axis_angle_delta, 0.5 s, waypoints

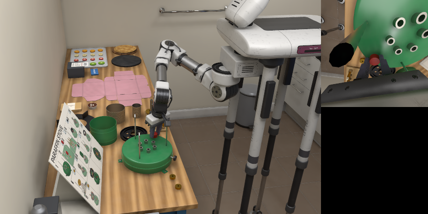R 572 27 861, 11 -18 -98, 86 52 0, 28. Base. Camera 802 1393 1768, -16 -86 -48, -98 18 1

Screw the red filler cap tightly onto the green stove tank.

rotation: 0.09 -0.10 -0.99 0.5; gripper: 4.3
base: 0.0 0.0 0.0
